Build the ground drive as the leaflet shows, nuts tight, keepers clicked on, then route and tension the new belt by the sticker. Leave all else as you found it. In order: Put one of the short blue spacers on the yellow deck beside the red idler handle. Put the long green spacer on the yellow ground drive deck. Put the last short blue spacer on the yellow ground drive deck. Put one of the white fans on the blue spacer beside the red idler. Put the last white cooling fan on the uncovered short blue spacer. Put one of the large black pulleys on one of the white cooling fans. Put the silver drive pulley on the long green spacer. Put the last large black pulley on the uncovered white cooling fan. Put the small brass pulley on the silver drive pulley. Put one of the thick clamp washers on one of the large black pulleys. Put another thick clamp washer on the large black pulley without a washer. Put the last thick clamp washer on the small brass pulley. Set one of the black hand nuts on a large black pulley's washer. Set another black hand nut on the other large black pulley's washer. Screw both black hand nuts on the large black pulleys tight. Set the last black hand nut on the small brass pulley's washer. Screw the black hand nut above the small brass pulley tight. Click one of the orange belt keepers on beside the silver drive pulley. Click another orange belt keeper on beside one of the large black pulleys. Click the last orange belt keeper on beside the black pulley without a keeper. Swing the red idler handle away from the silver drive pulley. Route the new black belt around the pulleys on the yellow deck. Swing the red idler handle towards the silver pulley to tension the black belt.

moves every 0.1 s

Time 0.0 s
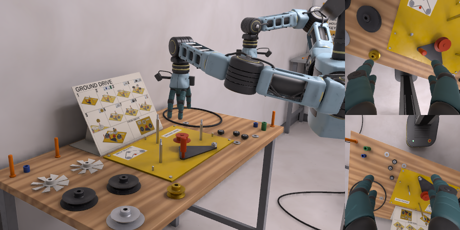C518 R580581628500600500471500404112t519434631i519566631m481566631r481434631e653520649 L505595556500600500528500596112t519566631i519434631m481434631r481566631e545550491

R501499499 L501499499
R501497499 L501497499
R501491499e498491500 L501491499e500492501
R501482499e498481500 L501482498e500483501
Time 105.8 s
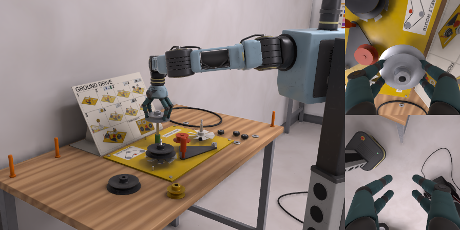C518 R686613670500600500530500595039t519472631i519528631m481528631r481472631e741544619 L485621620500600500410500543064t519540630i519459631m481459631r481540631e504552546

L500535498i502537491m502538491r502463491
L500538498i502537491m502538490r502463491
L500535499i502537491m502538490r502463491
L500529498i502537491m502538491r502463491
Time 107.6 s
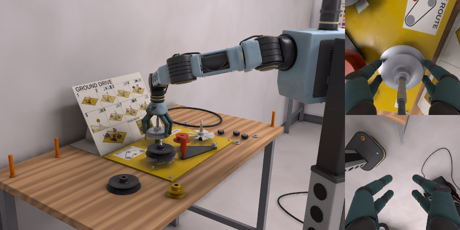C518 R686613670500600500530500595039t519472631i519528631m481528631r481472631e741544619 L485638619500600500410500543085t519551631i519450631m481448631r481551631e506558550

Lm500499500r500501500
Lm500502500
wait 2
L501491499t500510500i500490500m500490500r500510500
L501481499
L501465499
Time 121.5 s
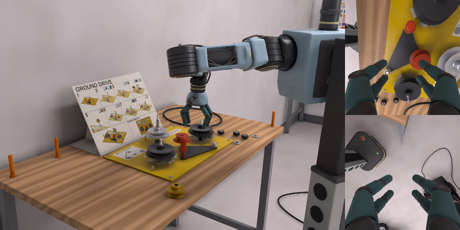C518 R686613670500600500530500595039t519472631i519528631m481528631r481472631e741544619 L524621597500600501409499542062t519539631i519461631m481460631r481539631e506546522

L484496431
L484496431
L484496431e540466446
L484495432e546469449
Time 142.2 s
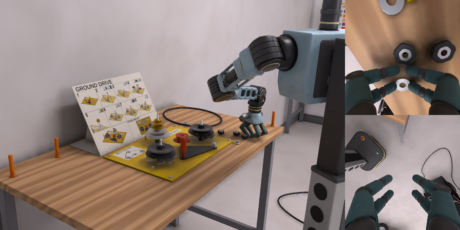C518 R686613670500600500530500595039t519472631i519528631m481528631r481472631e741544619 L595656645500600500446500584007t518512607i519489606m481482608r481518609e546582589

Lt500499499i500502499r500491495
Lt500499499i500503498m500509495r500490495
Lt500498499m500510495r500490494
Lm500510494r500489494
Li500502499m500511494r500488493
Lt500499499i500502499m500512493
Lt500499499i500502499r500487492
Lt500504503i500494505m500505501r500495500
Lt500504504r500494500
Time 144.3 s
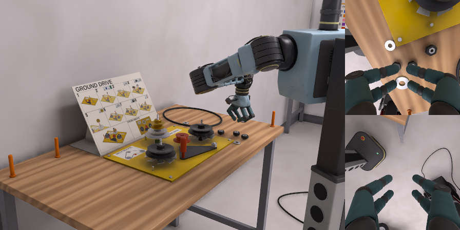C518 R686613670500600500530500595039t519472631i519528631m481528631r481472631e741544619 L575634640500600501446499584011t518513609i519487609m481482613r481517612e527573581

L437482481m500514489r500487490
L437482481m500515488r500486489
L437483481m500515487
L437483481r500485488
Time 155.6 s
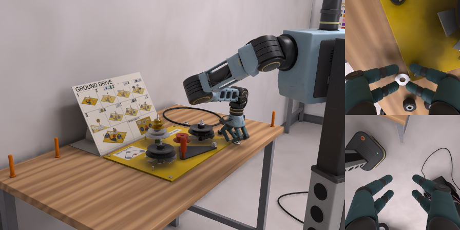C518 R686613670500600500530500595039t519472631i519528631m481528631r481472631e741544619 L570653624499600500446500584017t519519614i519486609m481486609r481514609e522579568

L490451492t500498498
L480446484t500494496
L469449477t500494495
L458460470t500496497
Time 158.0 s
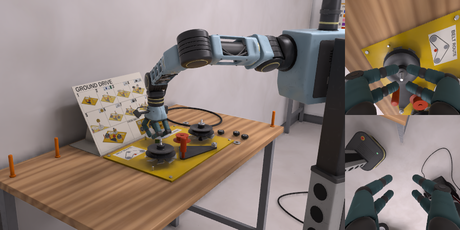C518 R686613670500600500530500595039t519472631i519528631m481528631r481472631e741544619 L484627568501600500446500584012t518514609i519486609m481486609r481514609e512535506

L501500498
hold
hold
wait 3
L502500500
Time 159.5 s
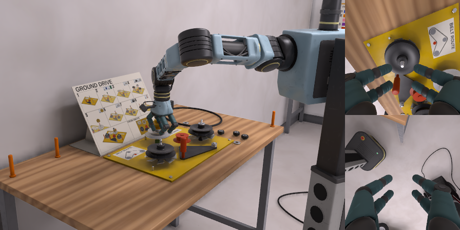C518 R686613670500600500530500595039t519472631i519528631m481528631r481472631e741544619 L491623572500600500446500584036t518527611i519474611m481474611r481526611e513534506

L550501534500501500500
L553505535
L554506536
L554507536
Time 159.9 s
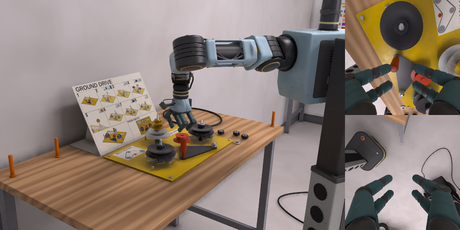C518 R686613670500600500530500595039t519472631i519528631m481528631r481472631e741544619 L507624583500600500447500585037t518527611i519474611m481473611r481526611e509539512

L554506536
L554507536
L554507536e491531543
L554507536
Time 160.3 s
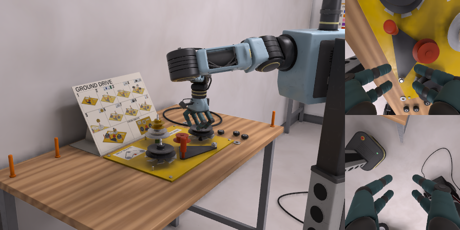C518 R686613670500600500530500595039t519472631i519528631m481528631r481472631e741544619 L526626595500600500446500584037t518527611i519474611m481473611r481526611e506550524

L553506536
L553506536
L554506536
L554506536
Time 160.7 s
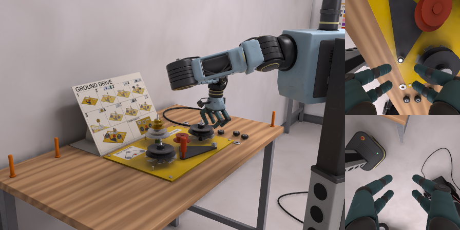C518 R686613670500600500530500595039t519472631i519528631m481528631r481472631e741544619 L547629609500600500446500584037t518527611i519474611m481473611r481526611e506561543

L554507536
L553508535
L552512533
L544523528
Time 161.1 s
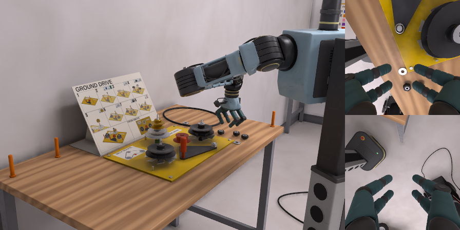C518 R686613670500600500530500595039t519472631i519528631m481528631r481472631e741544619 L565633621500600499447501584037t518527611i519473611m481473611r481526611e514571562

L533533521
L520535512
L509529505e511509508
L502518500501500500500
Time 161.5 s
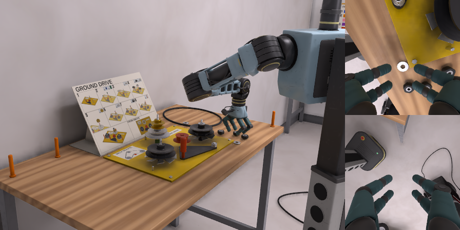C518 R686613670500600500530500595039t519472631i519528631m481528631r481472631e741544619 L572643626500600499447501585037t518527611i519473611m481473611r481526611e521577570

hold
hold
L499500499
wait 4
L499500498
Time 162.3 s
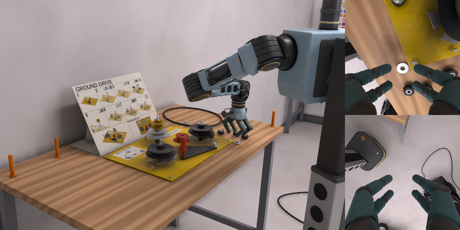C518 R686613670500600500530500595039t519472631i519528631m481528631r481472631e741543619 L572645626500600500446500584037t518527611i519473611m481473611r481526611e521577570

hold
hold
L499499499
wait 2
L497505497
L495512496
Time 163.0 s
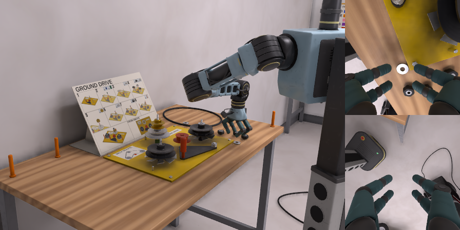C518 R686613670500600500530500595039t519472631i519528631m481528631r481472631e741543619 L571646625500600500447500584037t518527611i519473611m481473611r481526611e521577569

L494521495
L495526495
L496525496
L498521497
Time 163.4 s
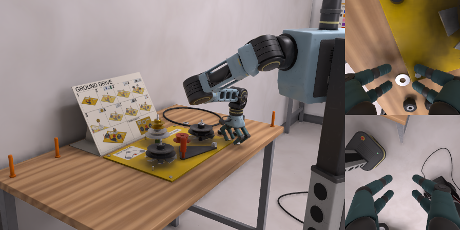C518 R686613670500600500530500595039t519472631i519528631m481528631r481472631e741543619 L570654624500600500446500584037t518527611i519473611m481473611r481526611e522579568

L499513498
Lt500496499i500504498m500504498r500497499
Lt500489499i500510498m500510498r500489499
L501508497t500489500
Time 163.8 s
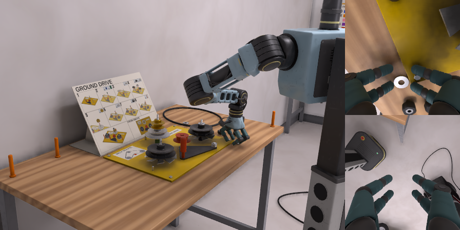C518 R686613670500600500530500595039t519472631i519528631m481528631r481472631e741543619 L569655625499600501446498584029t518522608i519477610m481476610r481522608e522580568

Lt500496501i500506499m500506499r500496501
Lt500497502i500505500m500506500r500497502
Lt500499500i500506496m500506496r500497498
Lt500491495i500516488m500516487r500486490
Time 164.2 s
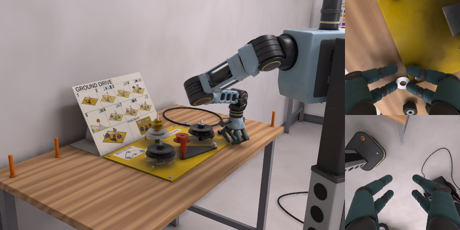C518 R686613670500600500530500595039t519472631i519528631m481528631r481472631e741543619 L570655625499600501447499585013t518514606i519485609m481483610r481514607e522580568

Lt500487490i500521479m500523477r500480481
Lt500489491i500516485m500521480r500484486
Lt500507505i500490509m500498504r500510509
Lt500507505m500495506
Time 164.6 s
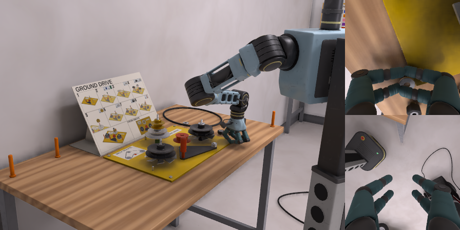C518 R687613670500600500530500595039t519472631i519528631m481528631r481472631e741544619 L571656623500600500447500585000t518508605i519494602m481489606r481505602e523581568

Lm500495506
Lt500507506m500496504
Lt500508506r500503502
L499500499500500500500t500509507
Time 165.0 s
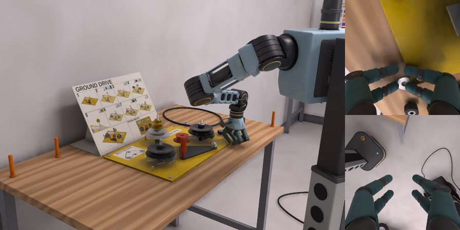C518 R686613670500600500530500595039t519472631i519528631m481528631r481472631e741543619 L570655624500600500446500584007t518510606i519486609m481485610r481513608e522580568

Lt501510507r500502502
Lt501510507m500499501r500502502
Lt501510506m500501498r500501500
Lt500509507m500502498
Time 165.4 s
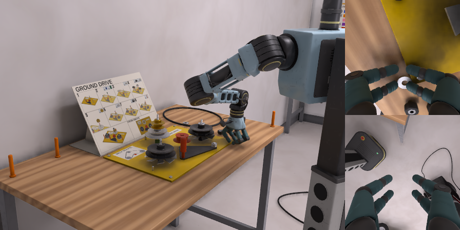C518 R686613670500600500530500595039t519472631i519528631m481528631r481472631e741543619 L570655624499600500446499584011t519513607i519486609m481484611r481515609e522580568

Lt499509507r500499500
L499497500m500501499
L499489500
L496474498
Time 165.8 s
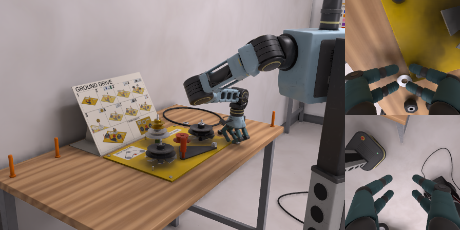C518 R686613670500600500530500595039t519472631i519528631m481528631r481472631e741544619 L570653624499600500446500584018t519520613i519486609m481486609r481514609e522580568

L493458495
L485448488t500495497
L475446481t500493496
L464454474t500493496
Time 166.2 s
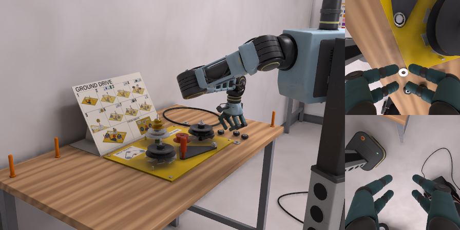C518 R686613670500600500530500595039t519472631i519528631m481528631r481472631e741544619 L564636620500600501447499584014t519516611i519486609m481486609r481514609e516573564

L454465468
L448478464
L445486461t500500499
L444491460
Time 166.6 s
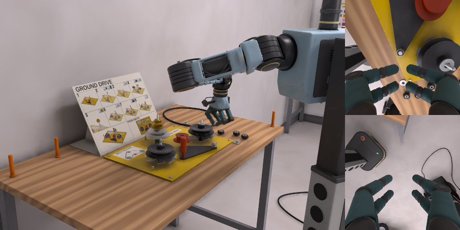C518 R686613670500600500530500595039t519472631i519528631m481528631r481472631e741543619 L547628609500600501447499585012t518514609i519486609m481486609r481514609e507563547

L444493460499500500500
L444494460
L445494460
L444494461
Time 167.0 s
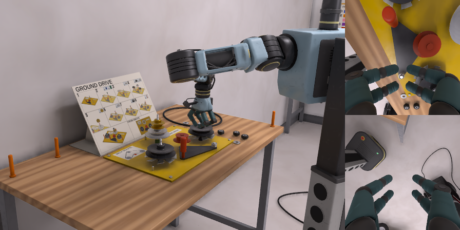C518 R686613670500600500530500595039t519472631i519528631m481528631r481472631e741543619 L527626596500600500447500585012t518514609i519486609m481486609r481514609e505552527

L444494461
L444494461
L445494461500500500500
L445494461
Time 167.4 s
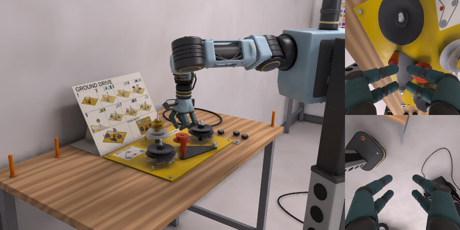C518 R686613670500600500530500595039t519472631i519528631m481528631r481472631e741543619 L508624583501600500447500585012t518514609i519486609m481486609r481514609e508540514

L445494460e513483475
L446495461e511486482
L448498463e509492485
L460505471e504496494
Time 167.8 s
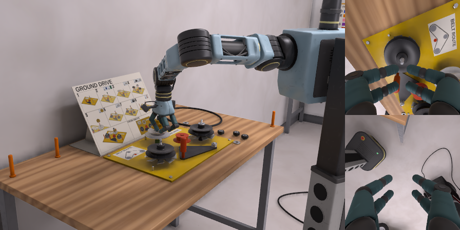C518 R686613670500600500530500595039t519472631i519528631m481528631r481472631e741543619 L489623571501600500447500585012t518514609i519486609m481486609r481514609e512535506

L475512482
L489513491
hold
hold
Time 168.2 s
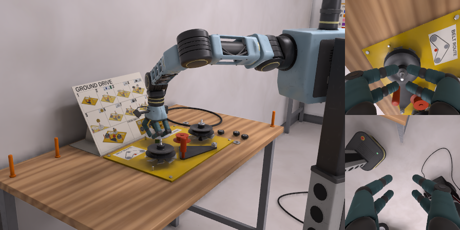C518 R686613670500600500530500595039t519472631i519528631m481528631r481472631e741543619 L485627568501600500447500585012t518514609i519486609m481486609r481514609e512535506

L501500499
hold
hold
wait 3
L502499500
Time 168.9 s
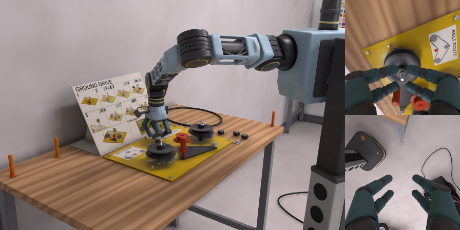C518 R686613670500600500530500595039t519472631i519528631m481528631r481472631e741543619 L485627568501600500447500585012t518514609i519486609m481486609r481514609e512535506

hold
hold
L501500500
hold
hold
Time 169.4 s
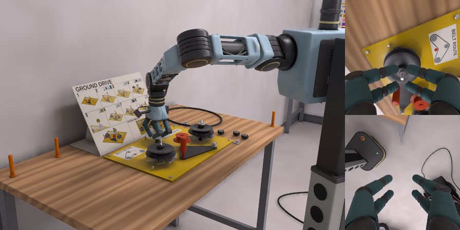C518 R686613670500600500530500595039t519472631i519528631m481528631r481472631e741543619 L485627568501600500447500585012t518514609i519486609m481486609r481514609e512535507

L502492500t500502500i500497500m500498500r500503500
L505485502t500512502i500487502m500487502r500513502
L517484511t500512502
L531488521
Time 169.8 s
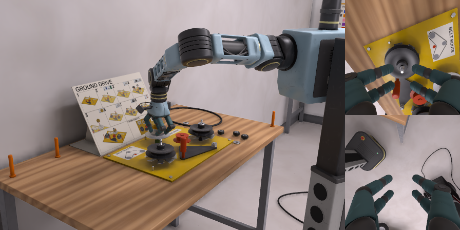C518 R686613670500600500530500595039t519472631i519528631m481528631r481472631e741543619 L488623570500600500447500584032t518525611i519476610m481476611r481524611e513534506

L544495530
L550502534i500498501
L552505536
L553506536
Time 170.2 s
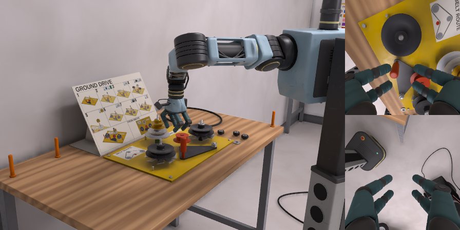C518 R686613670500600500530500595039t519472631i519528631m481528631r481472631e741543619 L505623582500600500447500585037t518527611i519473611m481473611r481526611e510538510

L554506537
L554507536
L554507536
L554507537
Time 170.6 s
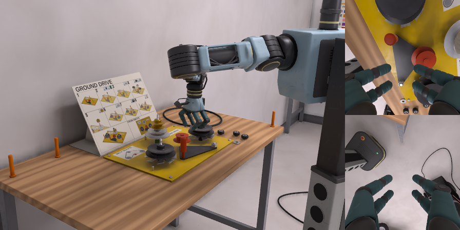C518 R686613670500600500530500595039t519472631i519528631m481528631r481472631e741543619 L523626594500600500447500585037t518527611i519473611m481473611r481526611e506547521

L553507537
L553506537e499533551
L553506536501499500500e503530554
L554506536
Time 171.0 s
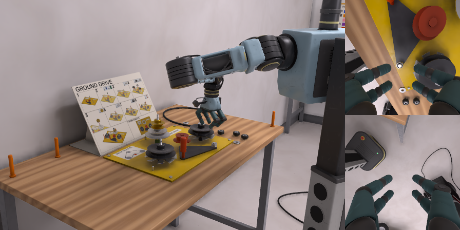C518 R686613670500600500530500595039t519472631i519528631m481528631r481472631e741544619 L540628605500600500446500584037t518527611i519473611m481473611r481526611e505559538

L554507536
L553507536
L553508536
L551512535
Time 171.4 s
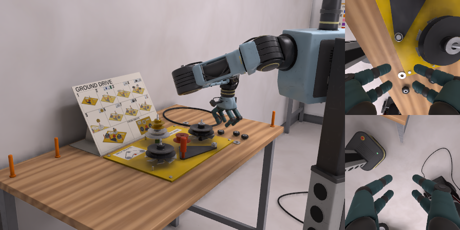C518 R686613670500600500530500595039t519472631i519528631m481528631r481472631e741544619 L560631619500600500446500584037t518527611i519473611m481473611r481526611e511569558

L543523529
L533533522
L520534512
L509529505
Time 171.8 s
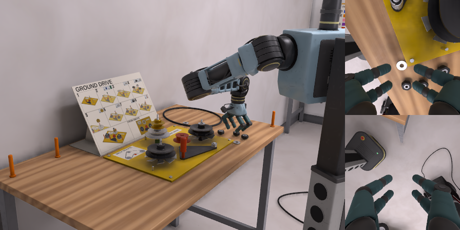C518 R686613670500600500530500595039t519472631i519528631m481528631r481472631e741544619 L572641627500600500446500584037t518527611i519473611m481473611r481526611e521576570

L502518500
hold
hold
L499500499500500500500
L499500499
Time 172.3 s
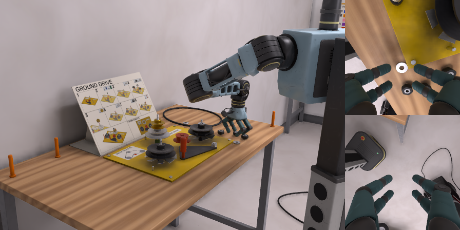C518 R686613670500600500530500595039t519472631i519528631m481528631r481472631e741544619 L572645627500600500446500584037t518527611i519473611m481473611r481526611e522578570

hold
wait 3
L498500498
hold
hold
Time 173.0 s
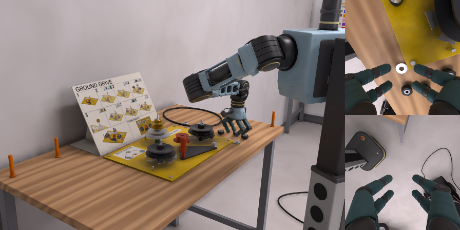C518 R686613670500600500530500595039t519472631i519528631m481528631r481472631e741544619 L571645627500600500446500584037t518527611i519473611m481473611r481526611e522578570

hold
hold
L498505497
L496511494
L495520493
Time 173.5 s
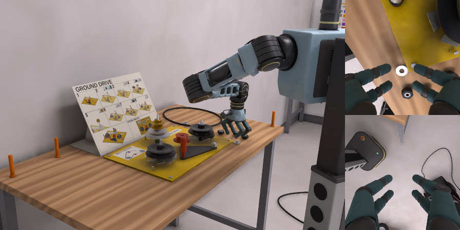C518 R686613670500600500530500595039t519472631i519528631m481528631r481472631e741544619 L571647626500600500446500584037t518527611i519473611m481473611r481526611e522578569

L495525493
L497526495
L498521497
L500513498
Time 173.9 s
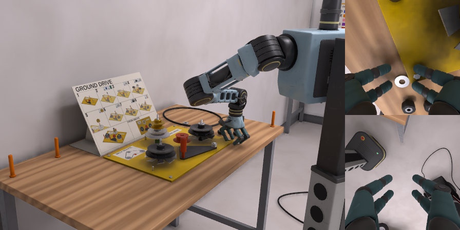C518 R686613670500600500530500595039t519472631i519528631m481528631r481472631e741544619 L570654625500600501446499584036t518525610i519473611m481473611r481525610e522580568

Lt500496499i500504498m500504498r500496499
Lt500489500i500510498m500510498r500489500
L501508497t500489500m500510498
Lt500496501m500506499r500496501
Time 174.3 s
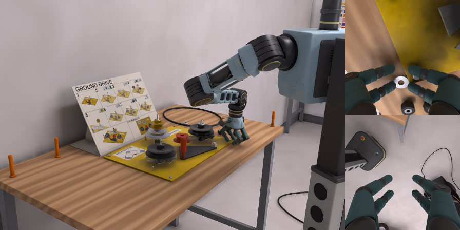C518 R686613670500600500530500595039t519472631i519528631m481528631r481472631e741544619 L569655626499600501446499584018t518515607i519481610m481481609r481516607e523581568

Lt500498501i500506499m500506499r500497501
Lt500498500i500506496m500506496r500496499
Lt500491495i500516488m500516488r500486491
Lt500486490i500522479m500522479r500479482
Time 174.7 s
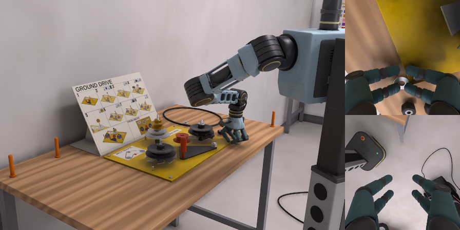C518 R686613670500600500530500595039t519472631i519528631m481528631r481472631e741544619 L570655625499600500446499584002t518510605i519492603m481492603r481508603e523581568

Lt500487491i500518484m500518485r500482485
Lt500507506i500490509m500491509r500509508
Lt500508506m500491509
Lt500508506
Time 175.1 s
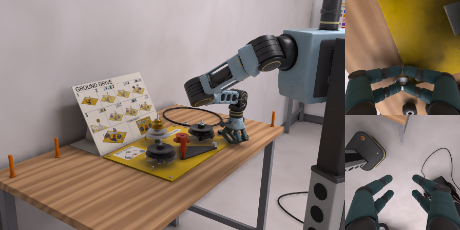C518 R687613670500600500530500595039t519472631i519528631m481528631r481472631e741544619 L570655625500600500446500584003t518509605i519490607m481489607r481511607e523581568

Lt500509506
Lt500509506m500497502
L499500500t500510507m500497502r500503502
Lm500497502
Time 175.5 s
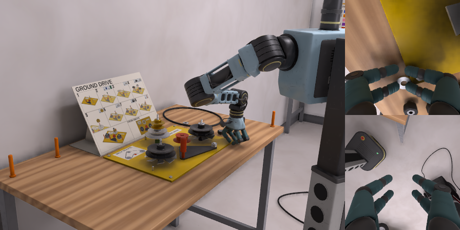C518 R687613670500600500530500595039t519472631i519528631m481528631r481472631e741544619 L570655624500600500446500584009t517511606i519486609m481487609r481514609e523581568

Lt501510508m500497502
Lt501509507m500499500
Lt501509507r500499500
Lm500501500
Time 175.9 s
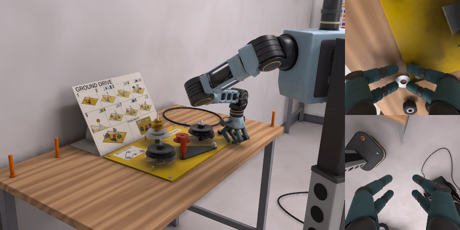C518 R687613670500600500530500595039t519472631i519528631m481528631r481472631e741544619 L570654625499600500446500584012t520514608i519486609m481485609r481514609e523581568

L498498499m500501500
L498489499
L495473498t498508506
L492456495t499502502
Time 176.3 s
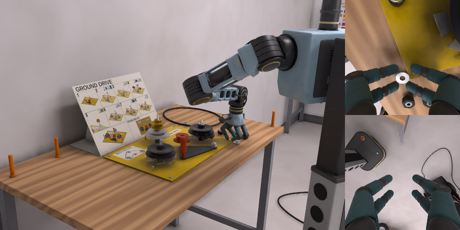C518 R686613670500600500530500595039t519472631i519528631m481528631r481472631e741544619 L569649625500600500446500584019t518522614i519486609m481486609r481514609e522580567

L484447487t500495497
L474446480t500493495
L463456472
L454467467t500497498
